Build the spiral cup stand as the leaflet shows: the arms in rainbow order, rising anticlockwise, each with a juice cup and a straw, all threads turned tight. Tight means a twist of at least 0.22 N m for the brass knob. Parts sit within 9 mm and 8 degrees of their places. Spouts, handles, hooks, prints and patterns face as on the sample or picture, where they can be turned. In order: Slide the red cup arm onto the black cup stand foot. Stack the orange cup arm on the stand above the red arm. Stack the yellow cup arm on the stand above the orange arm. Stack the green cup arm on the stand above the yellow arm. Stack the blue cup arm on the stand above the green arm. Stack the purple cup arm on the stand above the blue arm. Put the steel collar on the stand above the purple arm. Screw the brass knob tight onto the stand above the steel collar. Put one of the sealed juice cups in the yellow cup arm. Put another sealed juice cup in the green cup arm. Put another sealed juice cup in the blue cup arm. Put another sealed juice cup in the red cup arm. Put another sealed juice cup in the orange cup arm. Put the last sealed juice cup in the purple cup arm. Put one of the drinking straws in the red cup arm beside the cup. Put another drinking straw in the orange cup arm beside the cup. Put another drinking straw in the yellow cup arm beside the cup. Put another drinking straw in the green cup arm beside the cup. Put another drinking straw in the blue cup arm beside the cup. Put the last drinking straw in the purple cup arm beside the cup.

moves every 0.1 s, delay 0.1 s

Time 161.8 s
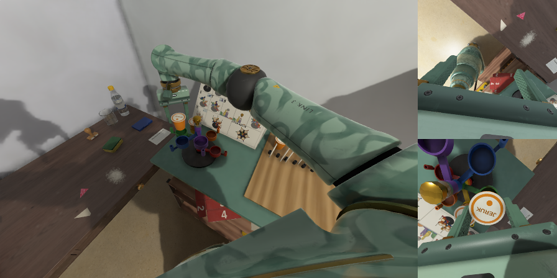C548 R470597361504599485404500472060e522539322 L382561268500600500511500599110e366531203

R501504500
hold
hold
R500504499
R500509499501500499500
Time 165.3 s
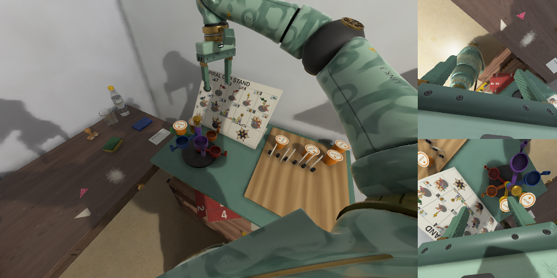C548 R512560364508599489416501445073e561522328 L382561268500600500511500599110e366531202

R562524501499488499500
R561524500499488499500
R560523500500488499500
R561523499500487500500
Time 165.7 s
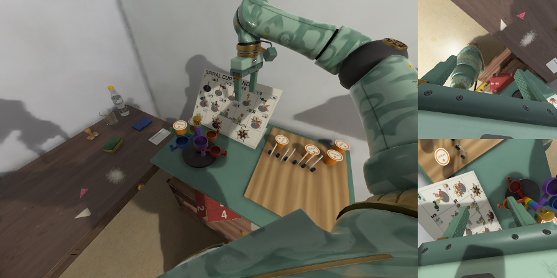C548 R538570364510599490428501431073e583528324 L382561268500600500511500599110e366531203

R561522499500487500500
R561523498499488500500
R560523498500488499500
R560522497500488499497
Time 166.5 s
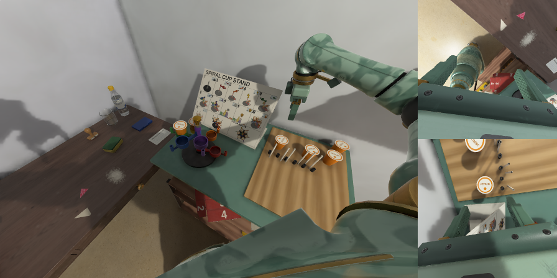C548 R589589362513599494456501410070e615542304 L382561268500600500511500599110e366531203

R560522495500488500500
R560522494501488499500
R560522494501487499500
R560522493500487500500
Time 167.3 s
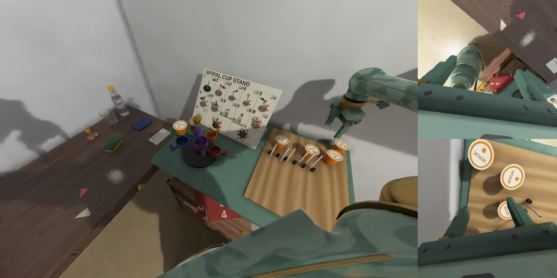C548 R639608356514599499491500400070e627540287 L382561268500600500511500599110e366531203

R545525492501490499500
R537525494500492499500
R524525496500495500500
R511522498500497500500
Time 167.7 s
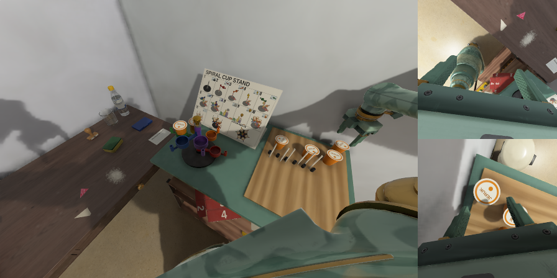C548 R657618354514599501504501400070e626542287 L382561268500600500511500599110e366531203

R503514499
hold
hold
hold
hold
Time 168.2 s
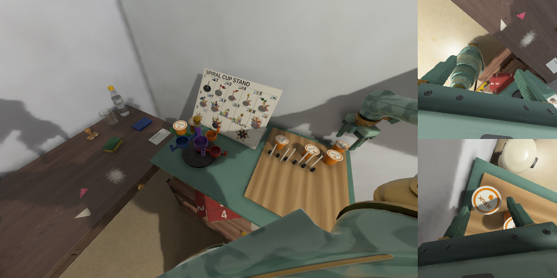C548 R658623353514599501505501400070e625545289 L382561268500600500511500599110e366531203

hold
R499500500
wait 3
R501508501
R503517501
R503521501
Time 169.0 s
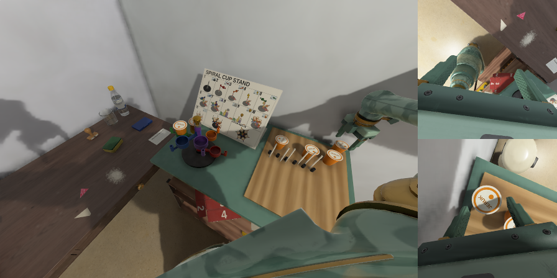C548 R658624354514599501505501400070e625546290 L382561268500600500511500599110e366531203

R503519500
R502511500
R501503499
hold
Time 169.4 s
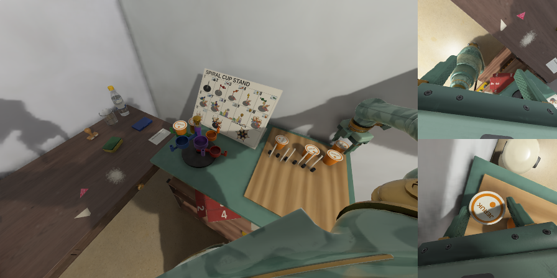C548 R660632354514599501505501400070e622550293 L382561268500600500511500599110e366531203

R500499499500500500487
R500500500
hold
R500500500
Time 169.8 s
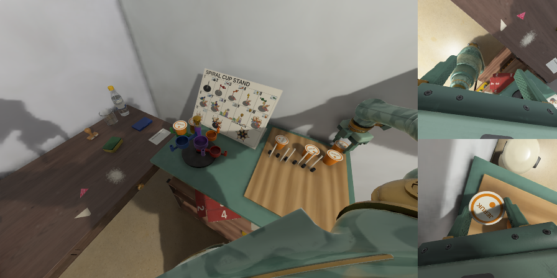C548 R660632354514599501505501400060e622550293 L382561268500600500511500599110e366531203

R500500500500500500496
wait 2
R500489500
R497477501
R485465503500501500500
R470460507500502500500
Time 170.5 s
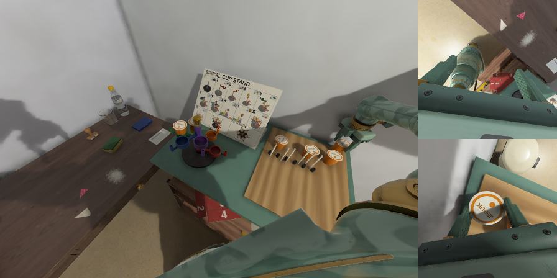C548 R659629354514599501505501400060e623548291 L382561268500600500511500599110e366531202

R457464508500503500500
R447471509500504501500
R442478507500504501500
R440482504500504500500
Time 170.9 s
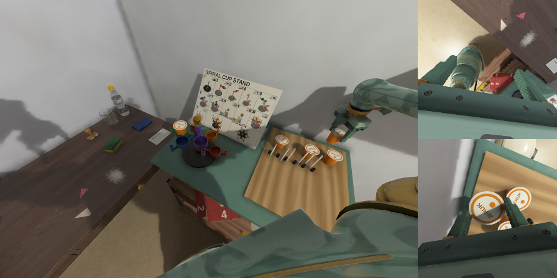C548 R646614357515599501502501400060e626542287 L382561268500600500511500599110e366531203

R439485500500504500500
R439485497500504501500
R439485493500504501500
R440485489499504501500
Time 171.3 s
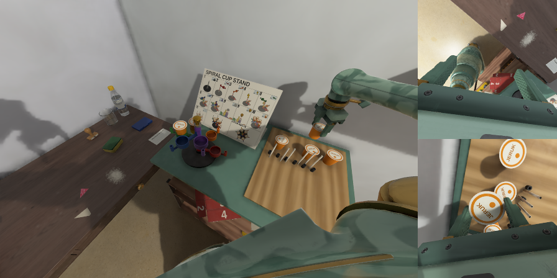C548 R618606358515599501496501400060e626541288 L382561268500600500511500599110e366531203

R440485484499504501500
R441486481499504501500
R442486477499504501500
R444488474499504501500
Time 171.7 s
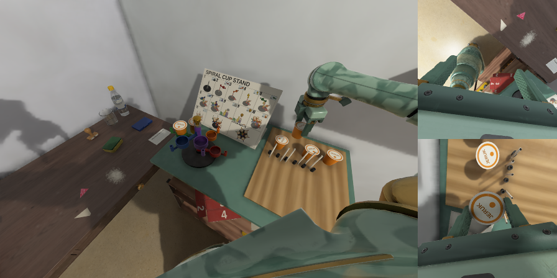C548 R594600352515599500490501400060e624542291 L382561268500600500511500599110e366531203

R445495471499504500500e491501515
R448505469499504500500e489504516
R458520472500504501500
R469534477499503501500
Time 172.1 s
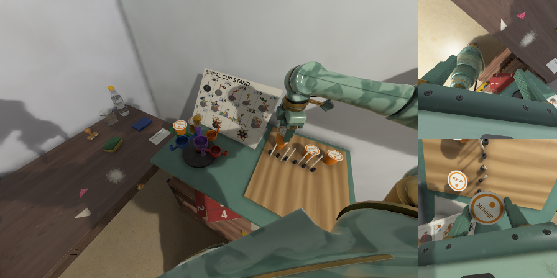C548 R572598341515599499485501401060e620544297 L382561268500600500511500599110e366531203

R483534486
R492526493
R498513498
R499504499
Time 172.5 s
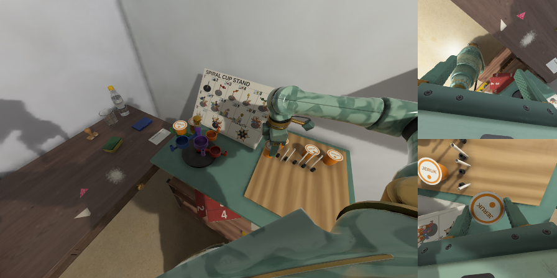C548 R563611335515599498482500402060e617549300 L382561268500600500511500599110e366531203

hold
hold
B500500499
B503504492
B509510479
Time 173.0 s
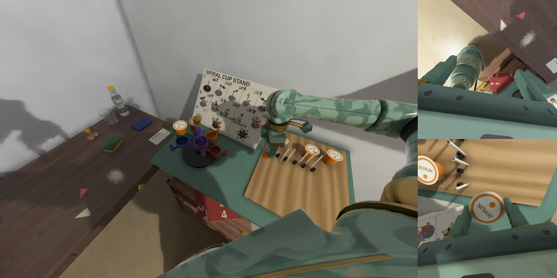C548 R563612335514599498482500402060e617549300 L382561268500600500511500599110e366531203

B516517463
B522523450
B526528441
B529530435
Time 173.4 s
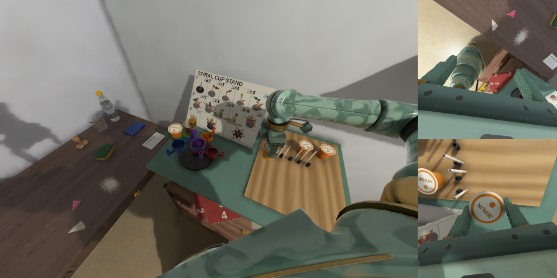C548 R563612335514599498482500402060e617549300 L382561268500600500511500599110e366531203

B530530433
B529530435
B526527442
B521522452
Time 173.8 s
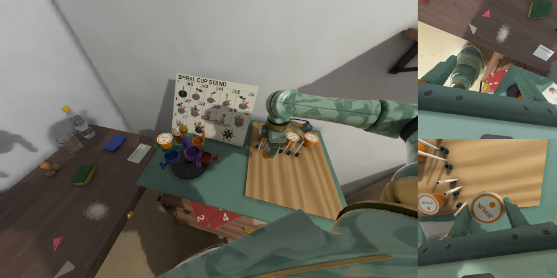C548 R563612335514599498482500402060e617549300 L382561268500600500511500599110e366531203

B515516466
B508509481
hold
hold
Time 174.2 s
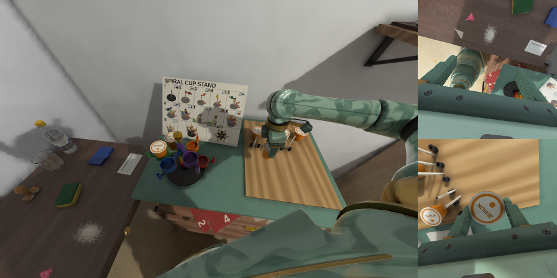C548 R563612334515599498482500402060e617549300 L382561268500600500511500599110e366531202

hold
hold
hold
hold
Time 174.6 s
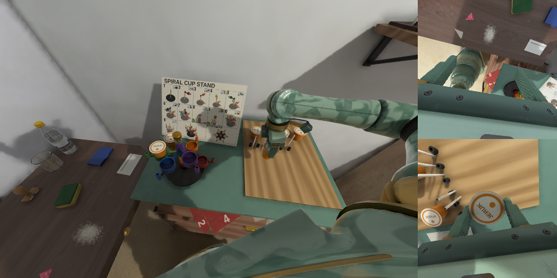C548 R563612335514599498482500402060e617549300 L382561268500600500511500599110e366531203

hold
R495489498
R487479497500501500500
R472472494500502500500
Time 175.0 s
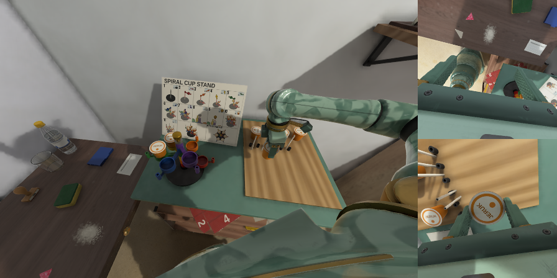C548 R562611334514599498482500402060e617549301 L382561268500600500511500599110e366531203

R458471491500503500500
R447472489500503500500
R443475489499504500500
R441478488499504500500
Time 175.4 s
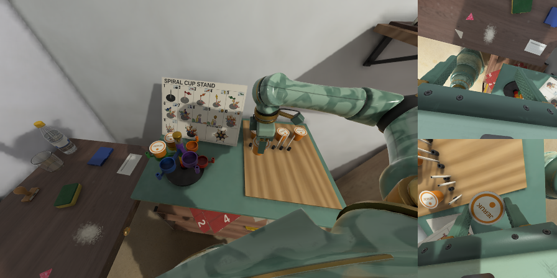C548 R546599331514599497478501402060e607548311 L382561268500600500511500599110e366531203

R441479487500504500500
R442479487500504500500
R442479487500504501500
R441479488500504501500
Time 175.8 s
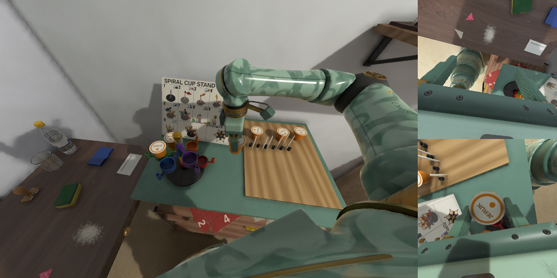C548 R522590326515599496473500404060e585542324 L382561268500600500511500599110e366531203

R441479488500504501500e441482511
R441480487500504501500e441484506
R441480487500504501500e443485501
R443483488500504501500
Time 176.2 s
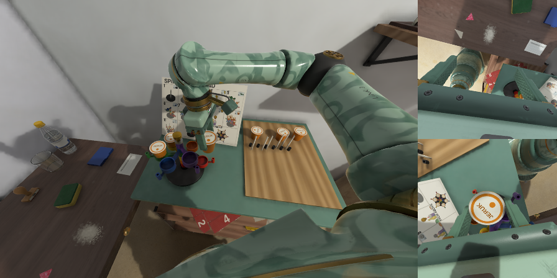C548 R497582322515599495468500405060e561534330 L382561268500600500511500599110e366531203

R444488488500504501500
R450500489500503501500
R457512491501503501500
R470524494e471522493
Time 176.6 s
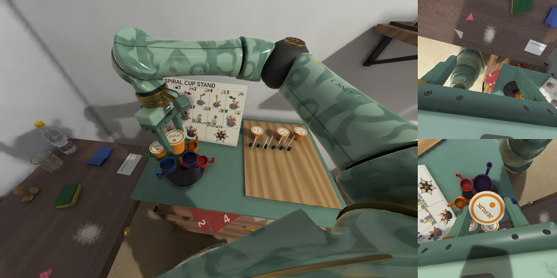C548 R474577317515599494463500407060e538529327 L382561268500600500511500599110e366531203

R482531497
R492531499
R498525500499501501500
R500514500
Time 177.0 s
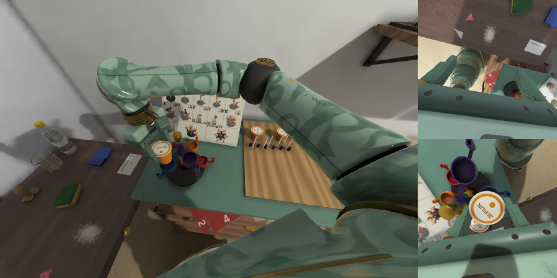C548 R465589315515599495461501408060e529538324 L382561268500600500511500599110e366531203

hold
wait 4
R501499500
hold
hold
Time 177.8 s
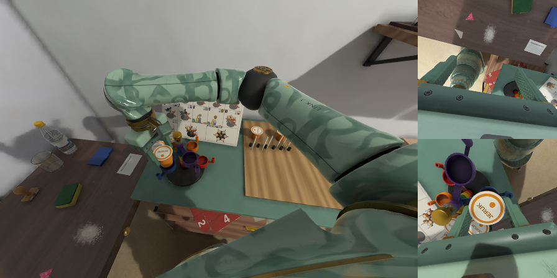C548 R465592315514599494460500408060e529541325 L382561268500600500511500599110e366531203

hold
R500504499501499500500
R500509499
R501512499
R501512500
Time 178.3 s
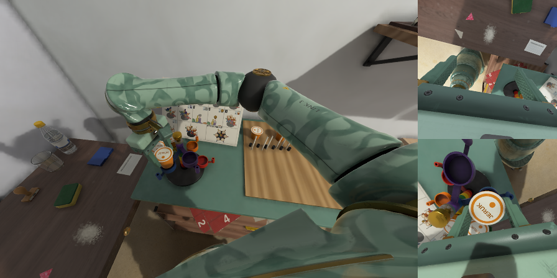C548 R465594315514599495461501408060e529542325 L382561268500600500511500599110e366531203

R501510500
R500507500
hold
hold
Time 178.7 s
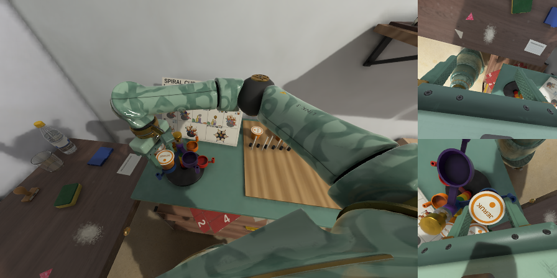C548 R465599315514599495461501408060e529545324 L382561268500600500511500599110e366531203

hold
R501500500500500500513
hold
hold
hold
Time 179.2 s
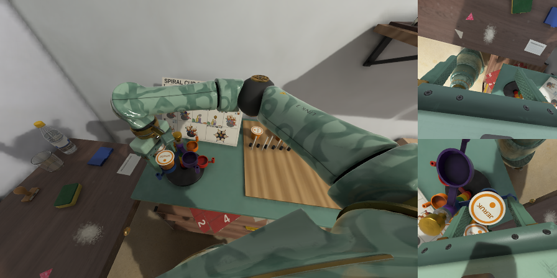C548 R465599315514599495461501408073e529545324 L382561268500600500511500599110e366531203

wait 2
R500488499
R501474500
R505458502500499500500e506472503
R514451505500498500500e512467504
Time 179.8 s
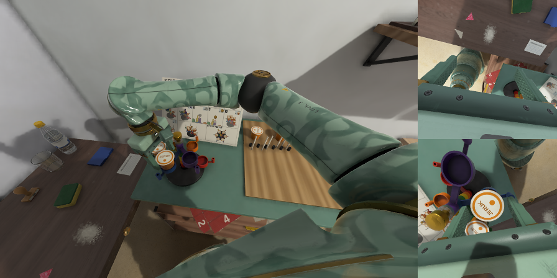C548 R465594315514599495461501408073e529541325 L382561268500600500511500599110e366531203

R531459512500496501500e530472508
R547475519500494501500e547485511
R557494523500493501500e556502511
R559507524500493501500e560514508
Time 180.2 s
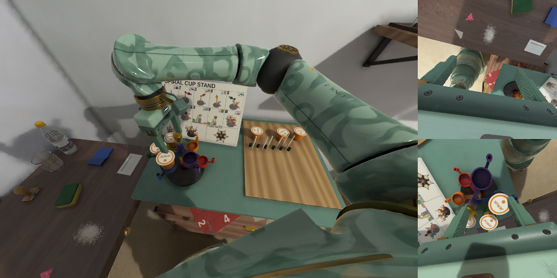C548 R477579320513599496466501406073e541531328 L382561269500600500511500599110e366531203

R559514524500493501500e561520503
R559516523500493501500e559521498
R560516523500493501500e560521492
R560516524500493501500e557521487
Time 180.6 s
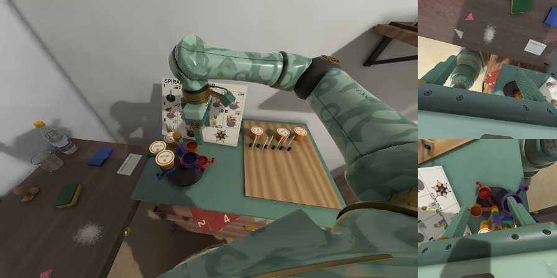C548 R501582329510599498476500403073e566538329 L382561268500600500511500599110e366531203

R559516524500493501500e553518483
R559517523500492501500e551519479
R559516523501492501500e547517476
R559515523501493501500e544515473
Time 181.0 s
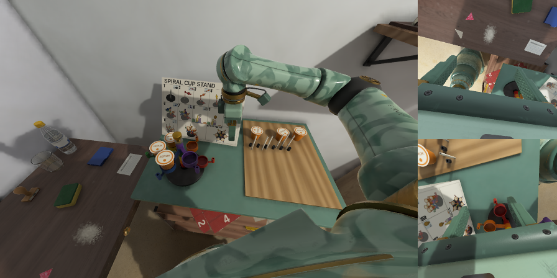C548 R525589339508600499486500401073e590547322 L382561268500600500511500599110e366531203

R558516523501493501500
R558516523500493501500
R558516523500493501500
R558515523501493501500
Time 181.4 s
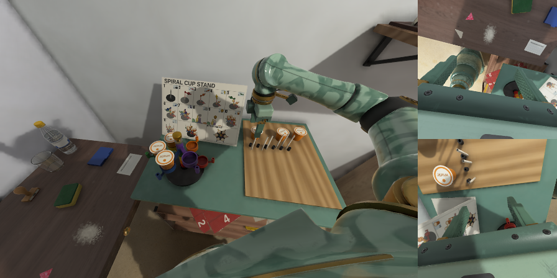C548 R550596349506600500497500400073e606552311 L382561268500600500511500599110e366531203

R558515523501493501500
R558515523500493501500
R558516523500492501500
R558516523501492501503
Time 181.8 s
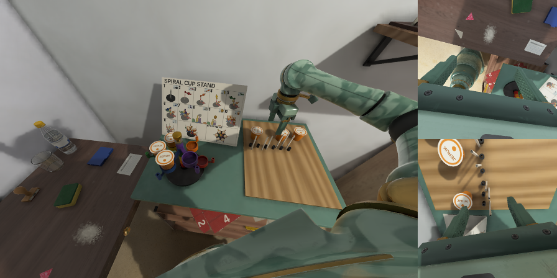C548 R574602359504600500507500400073e616551301 L382561268500600500511500599110e366531203

R557515522501493501500
R557515522500493502500
R554516522500493502500
R550518521500493501500
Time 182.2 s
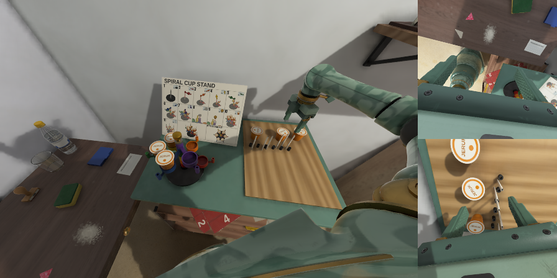C548 R598608368501600500518500402076e618552299 L382561268500600500511500599110e366531203

R544520518501494500500
R537521515501495500500
R524522510
R511521505500499500500
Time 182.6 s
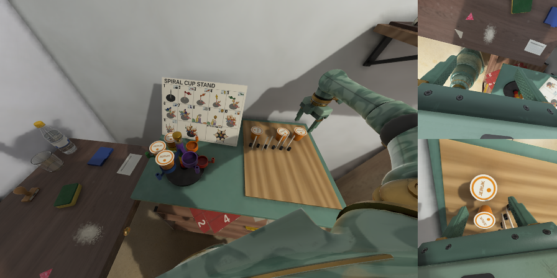C548 R618617375499600500526501403076e613556303 L382561268500600500511500599110e366531203

R503513502
hold
R499500500
R499500500
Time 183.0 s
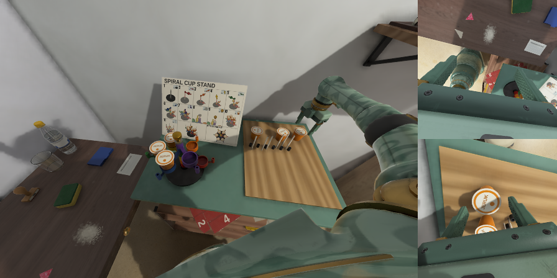C548 R621622377499600500527500404076e609559306 L382561268500600500511500599110e366531203

R499502500
R498509501500499500500
R498517501
R499521501
